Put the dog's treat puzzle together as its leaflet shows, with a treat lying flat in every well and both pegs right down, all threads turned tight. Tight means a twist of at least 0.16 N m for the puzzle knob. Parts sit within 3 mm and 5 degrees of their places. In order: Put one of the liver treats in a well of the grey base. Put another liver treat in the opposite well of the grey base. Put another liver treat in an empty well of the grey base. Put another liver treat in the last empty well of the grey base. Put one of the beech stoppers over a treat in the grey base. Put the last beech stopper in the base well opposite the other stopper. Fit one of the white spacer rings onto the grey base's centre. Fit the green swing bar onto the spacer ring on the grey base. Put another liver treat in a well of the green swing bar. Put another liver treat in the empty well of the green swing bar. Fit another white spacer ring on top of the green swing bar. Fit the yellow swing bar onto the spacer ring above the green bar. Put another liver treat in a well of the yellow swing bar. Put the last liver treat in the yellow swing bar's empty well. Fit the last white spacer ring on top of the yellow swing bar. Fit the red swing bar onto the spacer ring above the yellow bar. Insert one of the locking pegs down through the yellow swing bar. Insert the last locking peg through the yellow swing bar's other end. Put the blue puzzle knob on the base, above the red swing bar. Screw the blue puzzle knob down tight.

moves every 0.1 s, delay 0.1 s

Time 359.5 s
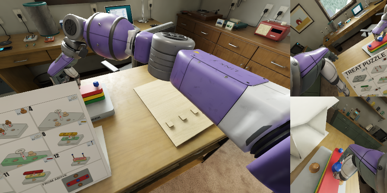C545 R430583336500600500405500468018t514523624i515567625m507545563r490544555e517539314 L374528258500600500546500411096t515512623i521394624m504394625r487393622e388525178 E473545

hold
hold
R500501500500502500500
R501501501500518500500
R501502501501537499500
R501502501500548500500
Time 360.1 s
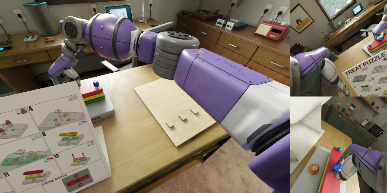C545 R430584337501600501400501503018t514523624i515567625m507545563r490544555e523538317 L374528258500600500546500411096t515512623i521394624m504394625r487393622e388526178 E473545

R501502501500551500500
R501502501500552500500
R501502501500552500500
R501501501501540501500
R501501500501519500500
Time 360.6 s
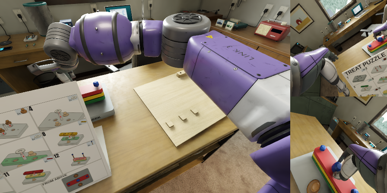C545 R430584337500600500433500574018t514523624i515567625m507545563r490544555e523531316 L374528258500600500546500411096t515512623i521394624m504394625r487393622e388526178 E473545

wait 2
Rt502512498i502487497
Rt500504499i500496499
Rt500499500i500501500
Rt500499500i500501500
Rt500498500i500501500
Rt500498500i500502500
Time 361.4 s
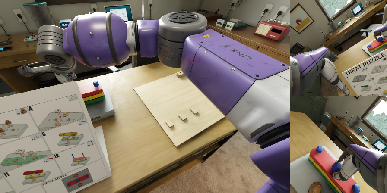C545 R430584337500600500436500577021t515522624i516570626m507545563r490544555e522530316 L374528258500600500546500411096t515512623i521394624m504394625r487393622e388525178 E473545

Rt500495500i500505500m500499502r500499502
Rt500497500i500506500m500499505r500499505
Ri499503500m500498507r500499505
Rm500499507r500499505
Rm500500506r500499505
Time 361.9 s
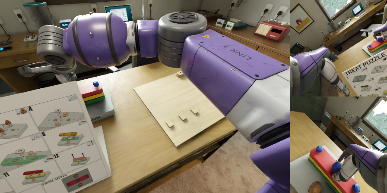C545 R430584337500600500436500577026t515518624i515575626m507543570r490542561e522530316 L374528258500600500546500411096t515512623i521394624m504394625r487393622e388525178 E473545

R503500497r500499504
R507499494r500499503
R515499497500499500500
R521500501499496500500
R522500495499495500500i501495499
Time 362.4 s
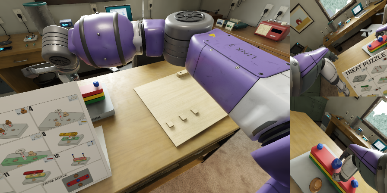C545 R437584336500600500433500574028t515518624i514579626m507544574r490541566e528530318 L374528258500600500546500411096t515512623i521394624m504394625r487393622e388525178 E473545

R517500486500495500500i501494499m500500501e518495504
R507499481500495500500i502493499e510496502
R497499478499494500500e500499500
R486500481499493500500i502495500e490501498
R478501488500493499500i502500500e482501496
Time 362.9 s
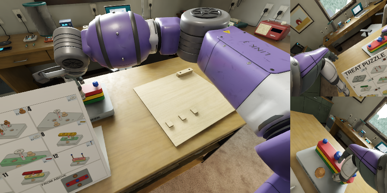C545 R438583328500600500427500569023t515518624i515568624m507544574r490541566e532529319 L374527258500600500546500411096t515512623i521394624m504394625r487393622e387525178 E473545

R478503502500494499500i501505501e480501495
R481502514500495500500i500506501
R491501522500495500500i499507501
R502501525500495500500i498508501
R514501524500496500500i498508501
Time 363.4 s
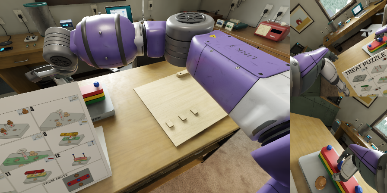C545 R432584335500600500419500559028t515518624i517579626m507544575r490541566e527531318 L374529259500600500546500411096t515512623i521394624m504394625r487393622e388526178 E473545

R522501518500496500500
R524500504500496500500i498496500
R521499492500495500500i499493500
R512499483500495500500i500492500
R502500478500495500500i502491500
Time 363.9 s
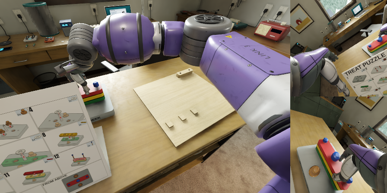C545 R442584333500600501415500553027t515518624i513576626m507544574r490541566e537532320 L374528259500600500546500411096t515512623i521394624m504394625r487393622e387526178 E473545

R490500478499494500500i502492499e492497499
R480501484499493499500
R477502497500494499500i501503500
R479502509500495500500i500506501
R488501519500495500500i500508501
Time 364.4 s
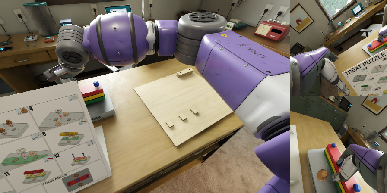C545 R433584330500600500410500543023t515518624i517568624m507544575r490541566e531532319 L374528258500600500546500411096t515512623i521394624m504394625r487393622e388526179 E473545

R497500525500495500500i499510501
R508500527500496500500i498508501
R518500522500496500500i498502500
R523500509500496500500i498497500
R522500497500495500500i498493500e523498504
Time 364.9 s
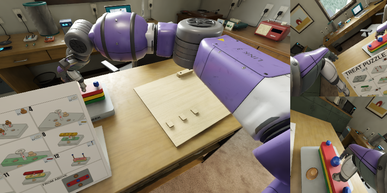C545 R438584338501600500407501536031t515518624i514584626m507544575r490541566e535534319 L374528258500600500546500411096t515512623i521394624m504394625r487393622e388525178 E473545

R516499486500495500500i500491500
R507499479500495500500i502489500
R495500476500494500500i502491499
R485501480500493500500
R479502492499494499500
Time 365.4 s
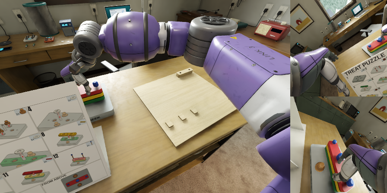C545 R439583330500600500403500525023t515518624i515569624m507544574r490541566e538533320 L374528258500600500546500411096t515512623i521394624m504394625r487393622e388526179 E473545

R478502504499495499500i500505501
R483501515500495500500i500508501
R489501522500495500500i499510501
R493502520501498500500i498510501
R494504511501497500500
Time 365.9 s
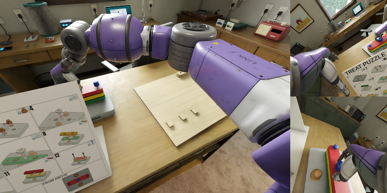C545 R432584336501600499402501518027t515518624i516578625m507544575r490541566e528536318 L374528258500600500546500411096t515512623i521394624m504394625r487393622e388525178 E473545

R495503503500484500500i498500500
R498500500500469500500i499498500
R500500500500461500500i500497500
R500500501500461501500
R499501500500476501500
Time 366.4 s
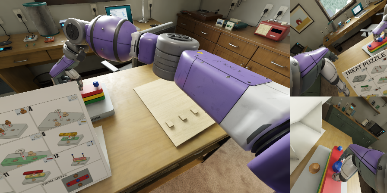C545 R430585337501600500406500465027t515518624i515576625m507544575r490541566e516540313 L374528258500600500546500411096t515512623i521394624m504394625r487393622e388525178 E473545

R499500499
hold
hold
Rt500502500i500497500
Rt500504500i500494500
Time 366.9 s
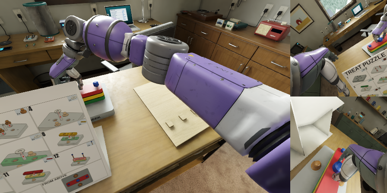C545 R430585336500600500409500459026t515518624i515575626m507544575r490541566e514540312 L374528258500600500546500411096t515512623i521394624m504394625r487393622e388525178 E473545

Rt500504500
Rt500504500i500494500
Rt500504500i500494500
Rt500504500i500499500
Rt500504500
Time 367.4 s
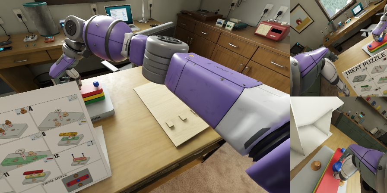C545 R430585336500600500409500459018t515524624i515570626m507544575r490541566e514540312 L374528258500600500546500411096t515512623i521394624m504394625r487393622e388526178 E473545

Rt500504499i501491498m500500499
Rt502514496i503480494m500500497r500500498
Rt502524492i504470489r500500497
Rt503527491i505470488m500500497
Ri505471489m500500497r500500497
Rm500500497r500500497
Rm500500497
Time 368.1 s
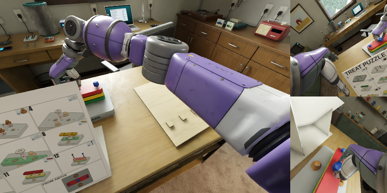C545 R430585336500600500409500459015t515526624i515568625m507544570r490541562e514540312 L374528258500600500546500411096t515512623i521394624m504394625r487393622e388525178 E473545

Rm500500497r500500497
R501500501500502500500
R501500501500516500500m500500497r500501497e521498509
R501500500500531500500
R501500500500538500500t502526491m500500497
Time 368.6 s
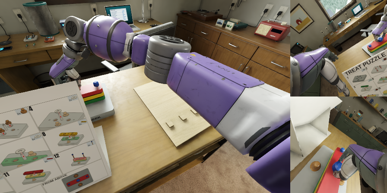C545 R430585337501600500403501474015t515526624i515568625m507544566r490541557e521539316 L374528258500600500546500411096t515512623i521394624m504394625r487393622e388526178 E473545

R501500500500540500500m500501498r500501499e521483509
R501500500500541500500
R501500500500540500500
R501500500500540500500
R501500500501540500500
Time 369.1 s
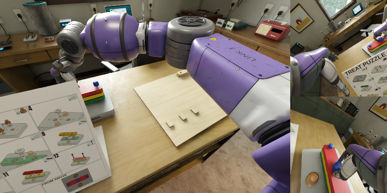C545 R430585336501600499411501545015t514526624i515568625m507545563r490542556e526530317 L374527258500600500546500411096t515512623i521394624m504394625r487393622e388525178 E473545

R501500500501540500500
R501500500501538500500e477492491
R501499500500524499500
R501500500500509499500
Rt504525491r499501500
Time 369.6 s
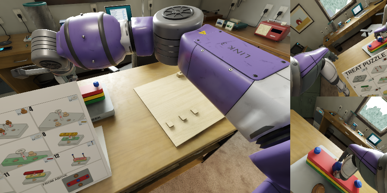C545 R430585336500600500450500587015t514526624i515568625m507545563r490542556e518528314 L374528259500600500546500411096t515512623i521394624m504394625r487393622e388526178 E473545

hold
Rt503519494i503478493
R501499500t500507499i501492499r501499500
Rt499500500i500501500
Rt499499500i500501500
Rt499498500i500501500
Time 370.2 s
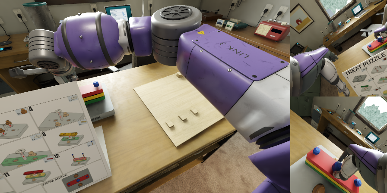C545 R430585337500600500451500587018t515525624i515570626m507545563r490542556e518528314 L374528258500600500546500411096t515512623i521394624m504394625r487393622e388526178 E473545

Rt499498500i500501500
Rt499494500i500505500m500500502r500500502
Rt500495500i500506499m500499505r500499505
Ri500504499m500500506r500499505
Ri500501500m499500506r500499506
Rm499500505r500499505
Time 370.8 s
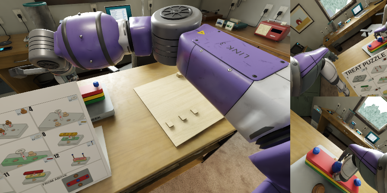C545 R430585337501600500451500587027t514518624i515576625m507545569r490541562e518528314 L374528258500600500546500411096t515512623i521394624m504394625r487393622e388526178 E473545

Rm500499504
Rm500499503
Rr500500501
hold
R500500500500497500500
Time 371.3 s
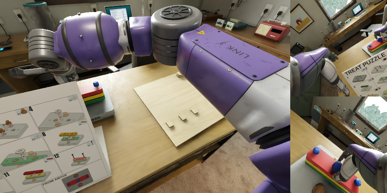C545 R430585337501600500451500587026t514518624i515576626m506543574r490540566e518528314 L374528258500600500546500411096t515512623i521394624m504394625r487393622e388526178 E473545

R500501500500479500500
R500501500500461500500
R501500500500455500500e523507508
R500499500499456501500
R500499501499456501500
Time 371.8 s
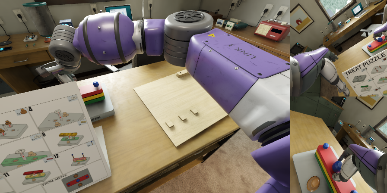C545 R430585336501600500409501542026t514518624i515576626m506543574r490540566e526531318 L374528259500600500546500411096t515512623i521394624m504394625r487393622e388526178 E473545

R500501501499458501500
R500500501500458500500
R500500500500456500500
R499500500500460500500
R499501499500475501500
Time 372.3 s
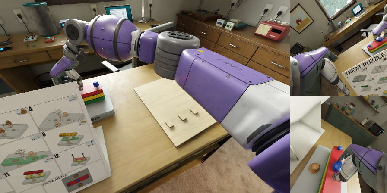C545 R430585336500600500408500461026t514518624i515576626m506543574r490540566e516540314 L374528258500600500546500411096t515512623i521394624m504394625r487393622e388526178 E473545

hold
hold
hold
hold
Ri500499500
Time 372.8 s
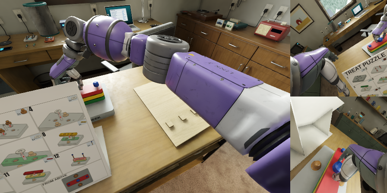C545 R430585336500600500409500459026t514518624i515576626m506543574r490540566e514540313 L374528259500600500546500411096t515512623i521394624m504394625r487393622e388526178 E473545

Rt501504501i500495500
R500500501500499500500
Rt501505500i500494500
Rt500506500i500494500
Rt500505500i500494500
